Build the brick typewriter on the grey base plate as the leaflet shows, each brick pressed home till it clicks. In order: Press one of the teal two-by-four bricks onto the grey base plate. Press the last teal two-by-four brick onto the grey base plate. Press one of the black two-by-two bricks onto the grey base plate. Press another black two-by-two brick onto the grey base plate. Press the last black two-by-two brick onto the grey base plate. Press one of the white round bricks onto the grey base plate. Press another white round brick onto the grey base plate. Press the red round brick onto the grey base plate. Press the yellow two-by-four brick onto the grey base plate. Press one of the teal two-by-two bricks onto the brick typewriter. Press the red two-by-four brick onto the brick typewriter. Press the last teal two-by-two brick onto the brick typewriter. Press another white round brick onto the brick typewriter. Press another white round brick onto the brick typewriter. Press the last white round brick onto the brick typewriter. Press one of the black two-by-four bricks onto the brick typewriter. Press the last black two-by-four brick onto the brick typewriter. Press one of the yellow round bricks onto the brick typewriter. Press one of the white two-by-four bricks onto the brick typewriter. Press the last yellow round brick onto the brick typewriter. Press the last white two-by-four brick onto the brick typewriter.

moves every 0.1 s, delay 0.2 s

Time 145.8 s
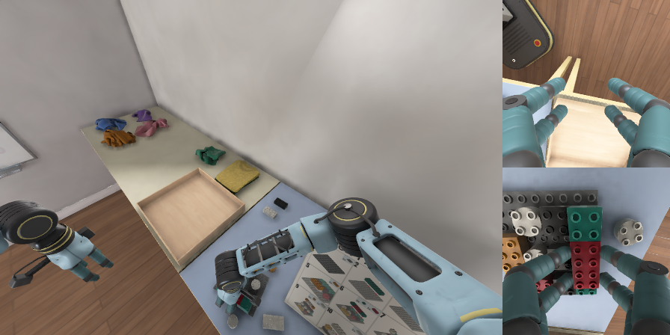C542 R486673285498600499450498413030t518477630i519523630m481523631r481477630e555584295 L394630293501600500414501550046t518531631i519469631m481469631r481531631e373552222

R506478503500507500500t500492501i500508500m500508500r500492500
R511480507500513500500t500494502i500507501r500494501
R518486513499519499500
R522492517499522499500
R526496520499524499500r500499500
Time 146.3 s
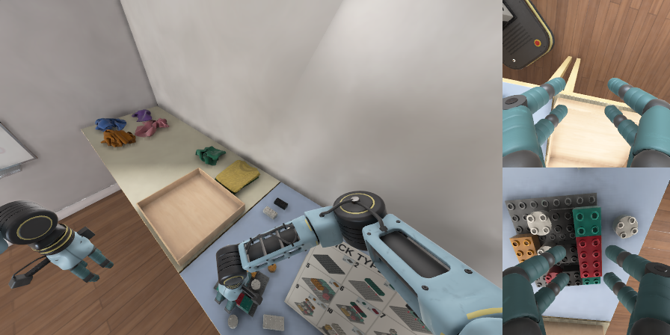C542 R490666288498600499437498422045t518469631i519530631m481530631r481470631e560581297 L394630293501600500414501550046t518531631i519469631m481469631r481531631e373552222

R527499522500524500500
R528499522500525500500
R528500522500525500500
R528500522500525499500
R527501522500525499500e521496497
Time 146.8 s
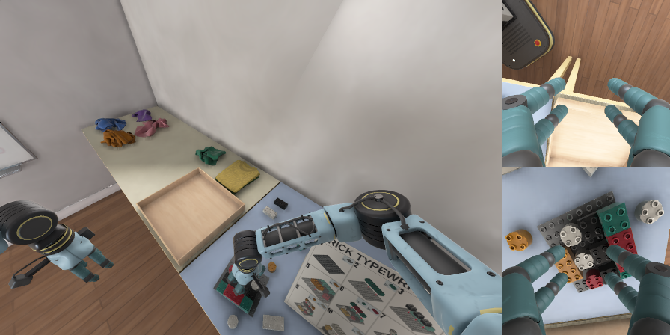C542 R499665296498600499416498445045t518469631i519530631m481531631r481469631e570580296 L394630293501600500414501550046t518531631i519469631m481469631r481531631e373552222

R526501522500525499500
R526502523500525499500
R526502524500524500500
R525503524500524500500
R525503524500524500500
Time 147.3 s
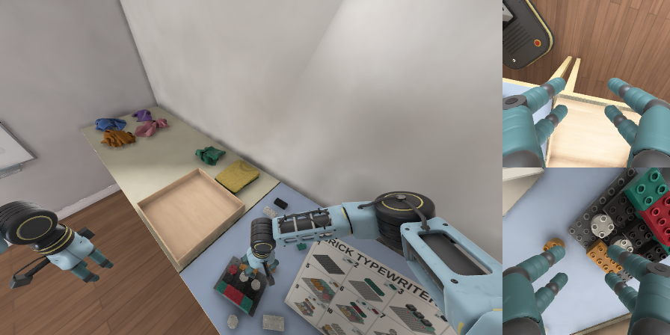C542 R510666305499600499403499477045t518469631i519530631m481531631r481469631e579579294 L394630293501600500414501550046t518531631i519469631m481469631r481531631e373552222

R525503524500525499500
R525503524500525499500
R525503524501525499500
R525503524501525500500
R525503524501525500500
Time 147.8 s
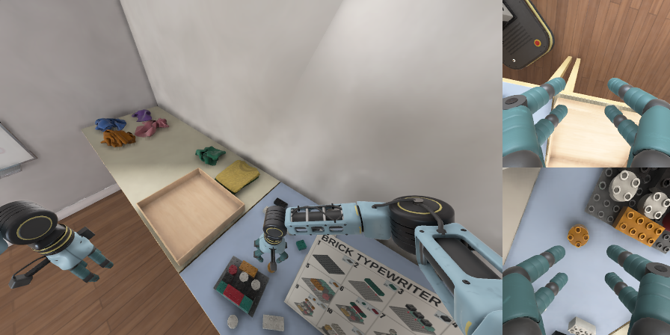C542 R520667316499600499401500516045t518469631i519530631m481531631r481469631e585579292 L394630293501600500414501550046t518531631i519469631m481469631r481531631e373552222

R525503524500525500500e508499497
R525503524500524500500e506498498
R526503523500524500500
R526503522500524500500
R528503521500525499500
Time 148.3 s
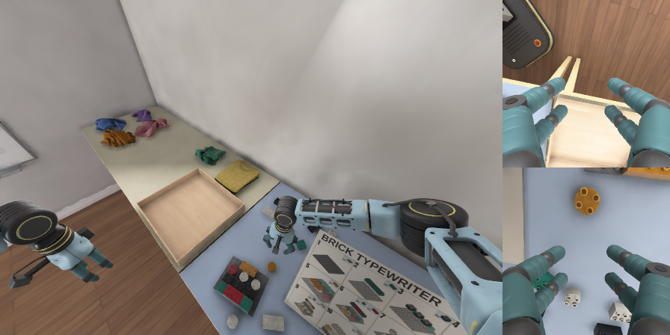C542 R530669327499600499413500549045t518469631i519530631m481531631r481469631e588579291 L393630293501600500414501550046t518531631i519469631m481469631r481531631e373552222

R529503519501525499500
R531503514501525499500
R533502508501525500500
R534500501500525500500
R535500496500524500500
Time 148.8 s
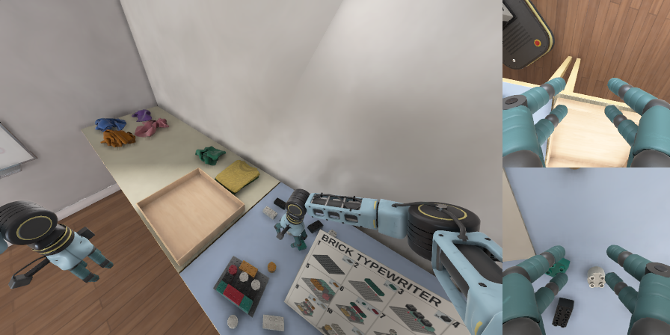C542 R542670333500600499435500576045t518469631i519530631m481531631r481469631e592579288 L393630293501600500414501550046t518531631i519469631m481469631r481531631e373552222

R535500494500524500500
R533502494500524500500
R528505494500522500500e515496490
R522509495500519499500
R515511496500514499500
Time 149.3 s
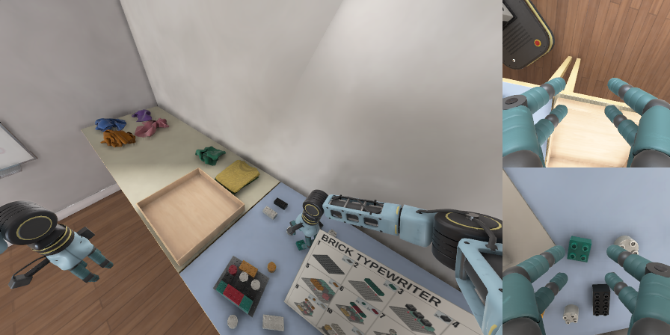C542 R554670331499600499461500592045t518469631i519530631m481531631r481469631e600578283 L393630293501600500414501550046t518531631i519469631m481469631r481531631e373552222

R508510498500510500500
R504507499500506500500
hold
hold
hold
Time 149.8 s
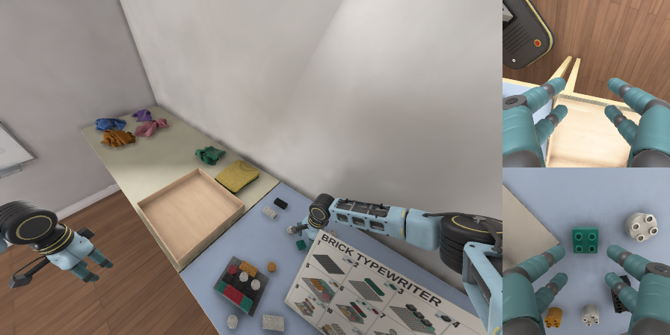C542 R558674331500600499475501597045t518469631i519530631m481531631r481469631e601579282 L393630293501600500414500550046t518531631i519469631m481469631r481531631e373552222

hold
hold
R500500499
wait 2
R500506498501500500500
R500512498t500504500i500497500m500496500r500504500
R500515498501499500500t500508498i500489498m500489498r500511498
R500513499t500503500i500497500m500497500r500504500
R500508499t500509498i500487497m500487497r500513497
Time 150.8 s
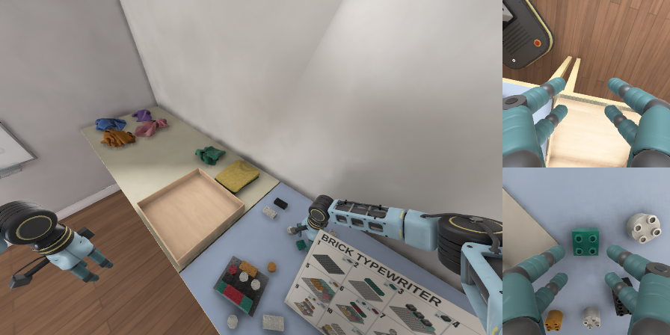C542 R557677330500600500475500597040t518472631i519528631m481528630r481472631e600581282 L393630293501600500414500550046t518531631i519469631m481469631r481531631e373552222

Rt500498501i500503501m500503501r500497501
Ri500503501m500503501r500497501
Rt500498501i500503502m500499502r500502502
R501500499i500502501m500497501r500503501
R501501499t501500500
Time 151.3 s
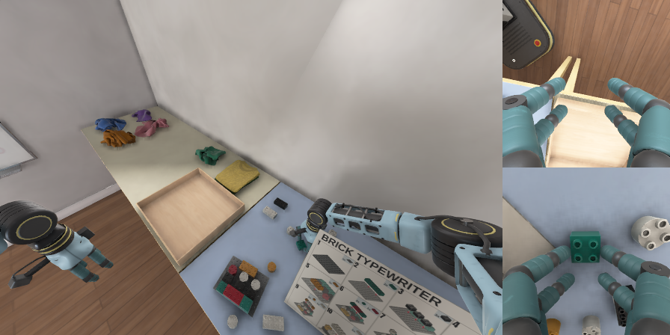C542 R557679330500600500474500597036t518474631i519526631m481525631r481475631e599582282 L393630293501600500414500550046t518531631i519469631m481469631r481531631e373552222

Rt500501500i500498500m500499500
Rt500514496i500479493m500481493r500519493
Rt500505500i500495500m500498500r500502500
Rt500501500i500500501
Rt500510497i500484495m500490496r500510496
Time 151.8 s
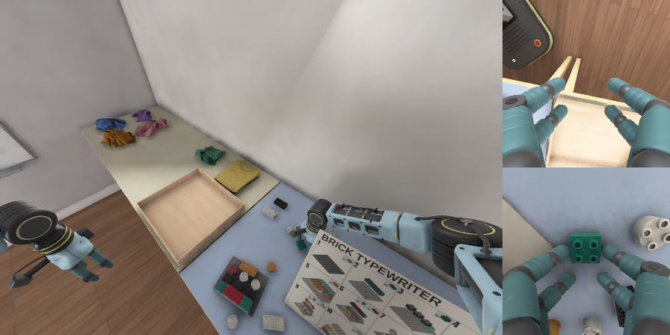C542 R557679330500600500474500597027t518478630i519521630m481515629r481486629e599582282 L393630293501600500414500550046t518531631i519469631m481469631r481531631e373552222

Rt500522491i500467484m500473485r500528485
Rt500531484i500455470m500460472r500540471
Ri500456470m500470477r500531476
Rt500531484i500454469m500470477r500530476
hold
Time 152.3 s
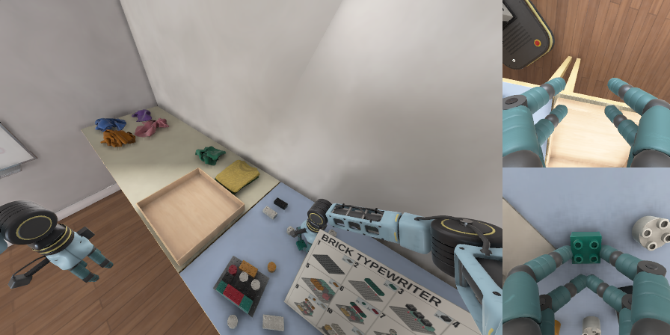C542 R557679330500600500474500597025t518480630i519521631m481505626r481495626e599582282 L393630293501600500414501550046t518531631i519469631m481469631r481531631e373552222

hold
R500492499
R500484499
R498476500500495500500
R495473500500489500500
R486475502500483500500
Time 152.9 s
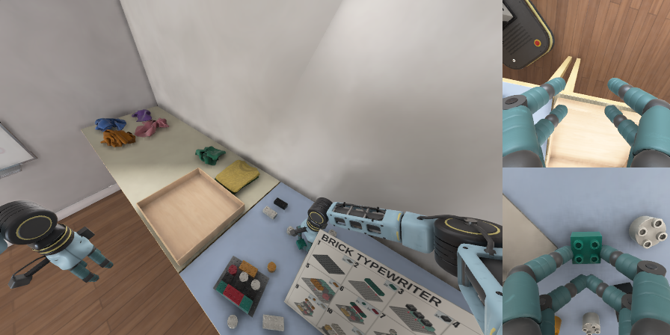C542 R557675330500600500472500596024t518480630i519521631m481505626r481495626e601580282 L393630293501600500414501550046t518531631i519469631m481469631r481531631e373552222

R476479504500479500500
R468485506500477500500
R464489507499475500500
R463492506499475500500e475499518
R462493505500475500500
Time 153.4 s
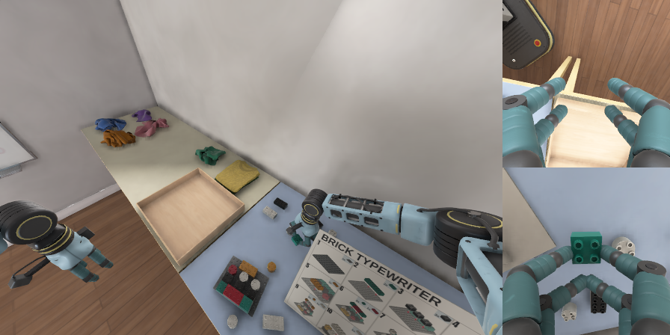C542 R548668332500600500447500585024t518480630i519521631m481505626r481495626e598578285 L393630293501600500414500550046t518531631i519469631m481469631r481531631e373552222

R462494502500475501500
R462495497500475501500
R464495490500475501500
R466495485500475501500
R468496480500475501500
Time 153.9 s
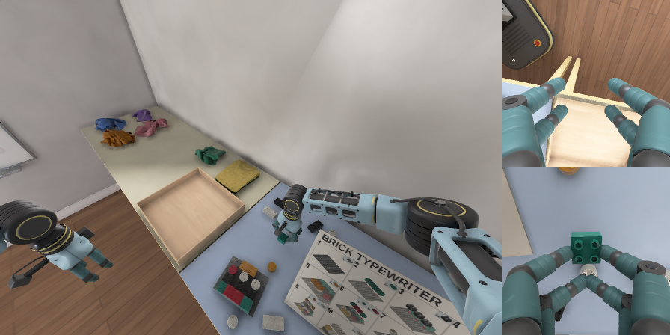C542 R531665332500600499419500558024t518480630i519521631m481505626r481495626e588578291 L393630293501600500414501550046t518531631i519469631m481469631r481531631e373552222

R469497477500475501500
R470497474500475501500e485498507
R471497473500475501500t500530485i500454467e485497507
R471497472499475501500e484499506
R472498472499475501500
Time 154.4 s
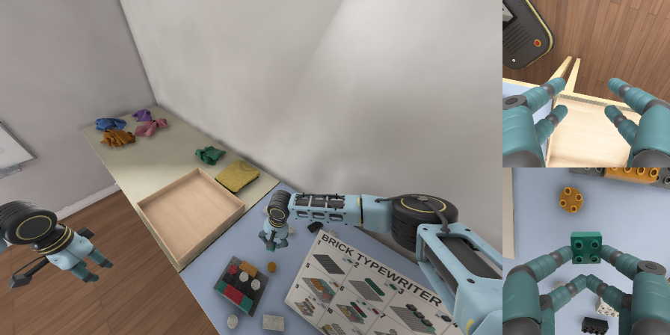C542 R519664324499600499404499530024t518480630i519521631m481505626r481495626e583578293 L393630293501600500414501550046t518531631i519469631m481469631r481531631e373552222

R472498472500475501500
R472498473500475501500
R471498473500475501500
R471498473499475501500
R470498474499475501500
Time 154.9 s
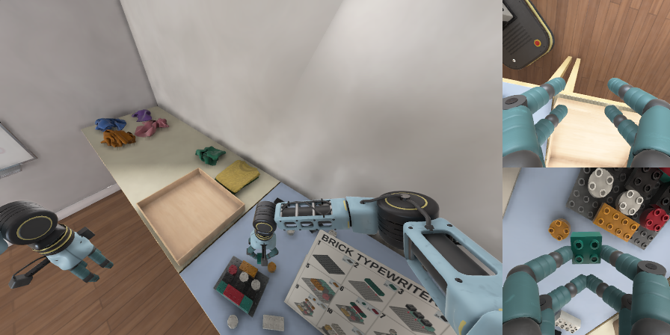C542 R506664312498600498400498491024t518480630i519521631m481505626r481495626e576579295 L394630293501600500414501550046t518531631i519469631m481469631r481531631e373552222

R470497475500475501500
R468497477500475501500
R467497479500475501500
R466497481500475501500
R465497483500475501500e465499502
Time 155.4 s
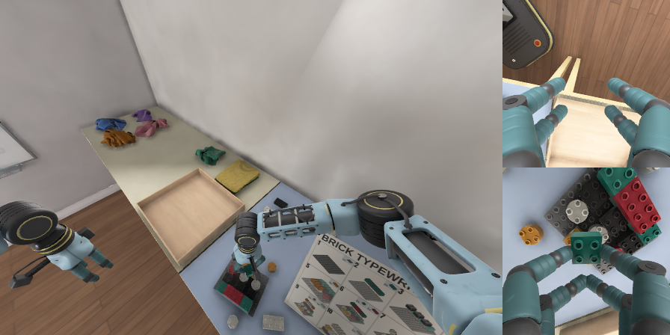C542 R493663303498600497410497457024t518480630i519521631m481505626r481495626e566580297 L394630293501600500414500550046t518531631i519469631m481469631r481531631e373552222

R465497484500475501500
R464498485500475501500
R465499485500475501500
R466501485500476501500
R471505487500478502500
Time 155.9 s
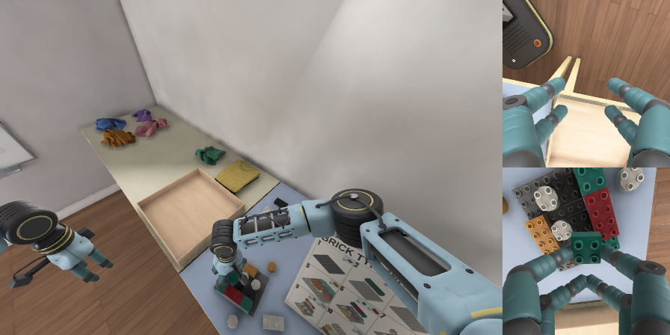C542 R478662297499600496431497428024t518480630i519521631m481505626r481495626e552580297 L394630293501600500414500550046t518531631i519469631m481469631r481531631e373552222

R477510489500481502500
R486512493500485502500
R493512496501489501500
hold
hold
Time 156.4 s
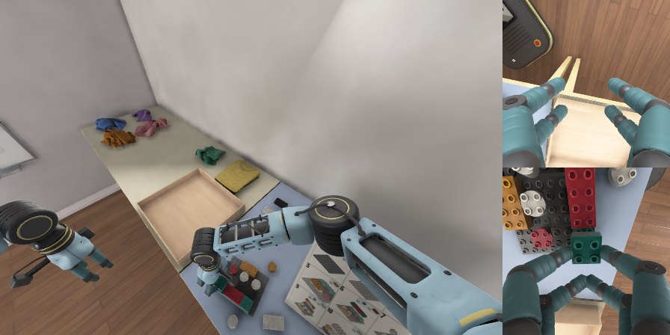C542 R471666294498600496449495414024t518480630i519521631m481505626r481495626e543582294 L394630293501600500414501550046t518531631i519469631m481469631r481531631e374552222

hold
hold
R502504500
R503509500500500499500
R503512500
R502513499
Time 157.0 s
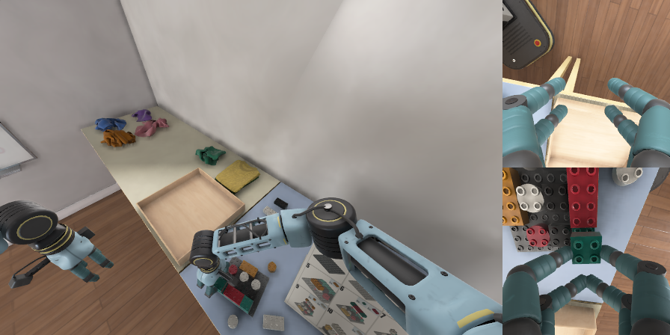C542 R470667294498600496451496413024t518480630i519521631m481505626r481495626e542583293 L394630293501600500414501550046t518531631i519469631m481469631r481531631e373552222

R502511499
R502508499
R502506499501500500500
R502504499
R501503499t500529486i500454466
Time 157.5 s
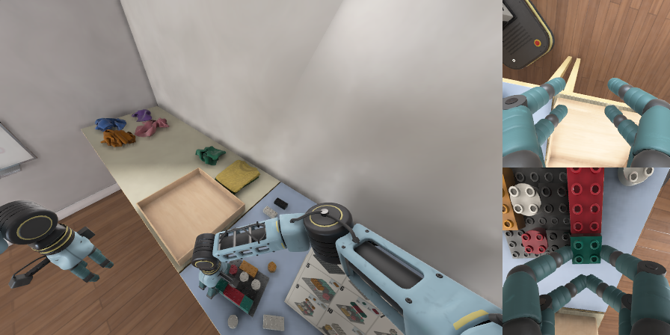C542 R471672294499600496451496413024t518480630i519521631m481505626r481495626e542586292 L394630293501600500414501550046t518531631i519469631m481469631r481531631e373552222

hold
hold
hold
R502504499
R502507499
R502509499
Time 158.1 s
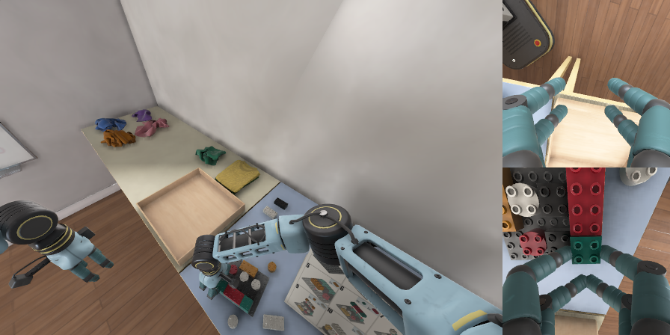C542 R471673294499600497451497413024t518480630i519520630m481505626r481495626e541586292 L394630293501600500414501550046t518531631i519469631m481469631r481531631e373552222

R501509499
R501509499
Rt500531484i500455470
hold
hold
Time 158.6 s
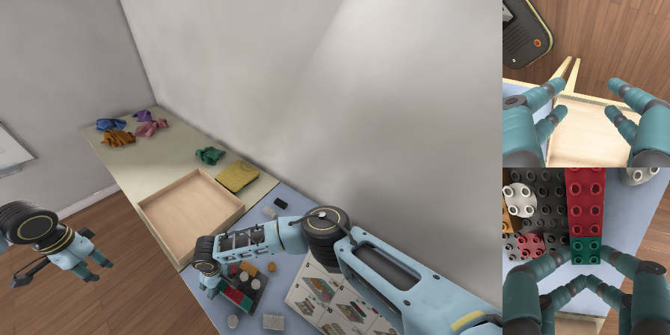C542 R471674294500600497451497413024t518479630i519520630m481505626r481495626e540587292 L394630293501600501414500550046t518531631i519469631m481469631r481531631e373552223

R502503499t500517494i500474489m500483490r500517490
R502499499t500499500i500499500m500499500r500499500
R502498499t500498500i500502500m500502500r500498500
R501496499t500499500i500500499m500501500r500500499e501495503
R501489499t500498500i500501499m500502499r500499499
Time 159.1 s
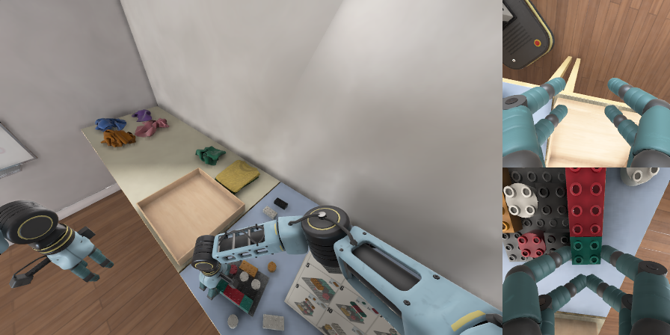C542 R471674294500600496451497413028t518478629i519522631m481506627r481493627e541586291 L394630293501600500414501550046t518531631i519469631m481469631r481531631e373552222

R503481500500501501500t500496500i500503500m500503500r500497500
R510478505500506500500t500489501i500510500m500517503r500482503
R519480513500510500500i500508501m500520504r500480504
R530486521500516499500t500496501m500519504r500481504
R539490528500520499500r500488502
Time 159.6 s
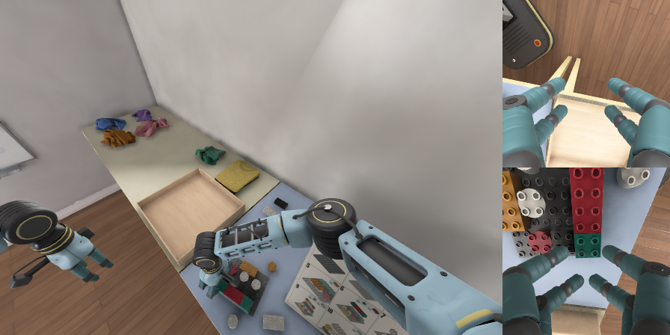C542 R475667296499600497445497417046t518468630i519530631m481522629r481478629e545582294 L394630293501600500414501550046t518531631i519469631m481469631r481531631e374552222

R546494532500523499500m500506501
R549495535500524499500e541491506
R551496535500524499500m500502500e540491504
R551497535500524499500e538490502
R552498535500525499500r500499500e538493499
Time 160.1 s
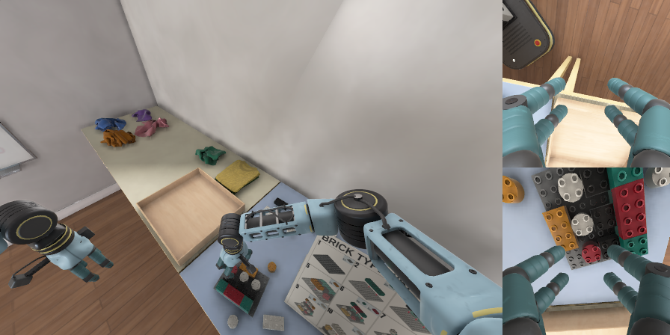C542 R491665308499600497423497436046t518469631i519531631m481530631r481470631e561579297 L394630293501600500414501550046t518531631i519469631m481469631r481531631e373552222

R552500534500525499500
R553502533501525499500
R553503532501525499500
R554504531501524499500
R554505530500524499500
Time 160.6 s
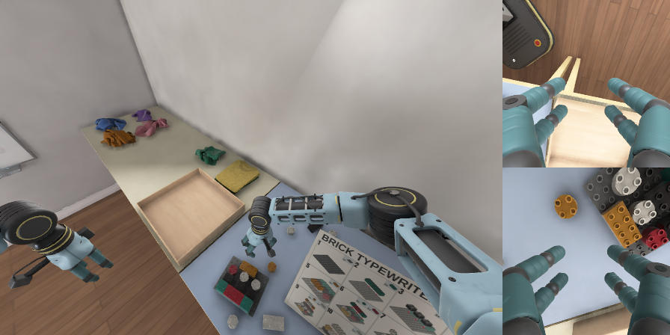C542 R514665323499600498405499469046t518469631i519531631m481530631r481469631e576577296 L394630293501600500414501550046t518531631i519469631m481469631r481531631e373552222

R555507529500525499500
R555507528501525499500e522498492
R556506526501525499500e521497492
R558506524501525499500e521497491
R559505520501524499500e521499490
